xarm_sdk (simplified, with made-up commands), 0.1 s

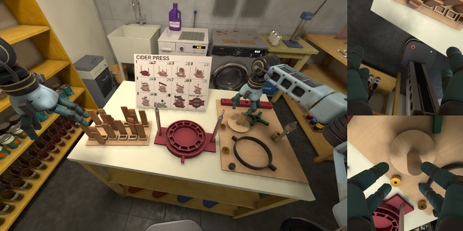R 558 -392 965, 0 0 -100, -81 -59 0, 44, tips 19 -30 131, 19 30 131, -19 30 131, -19 -30 131. L 420 302 1107, 0 0 -100, 25 -97 0, 112, tips 19 66 131, 19 -66 131, -19 -66 131, -19 66 131. Base. Head -6 48. Camera 132 -9 1425, 67 -7 -74, -11 -99 0
right.set_servo_cartesian([558.4, -392.0, 964.8, -180.0, 0.1, -53.8])
right.set_gripper_position(333)
right.move_thumb(18.6, -30.1, 131.0)
right.move_index(18.6, 29.8, 131.0)
right.move_middle(-18.6, 29.8, 131.0)
right.move_ring(-18.6, -29.9, 131.0)
left.set_servo_cartesian([419.6, 301.7, 1106.9, 180.0, -0.1, 14.7])
left.set_gripper_position(850)
left.move_thumb(18.6, 66.1, 131.0)
left.move_index(18.6, -66.1, 131.0)
left.move_middle(-18.6, -66.1, 131.0)
left.move_ring(-18.6, 66.1, 131.0)
base.move(0.0, 0.0, 0.0)
head.move(-6.3, 47.5)

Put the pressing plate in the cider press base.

right.set_servo_cartesian([543.3, -391.8, 965.0, -180.0, 0.1, -53.8])
right.set_gripper_position(336)
right.move_thumb(18.6, -30.4, 131.3)
right.move_index(18.6, 30.0, 131.3)
right.move_middle(-18.6, 30.0, 131.3)
right.move_ring(-18.6, -30.1, 131.3)
left.set_servo_cartesian([420.1, 301.9, 1106.7, 180.0, -0.1, 14.7])
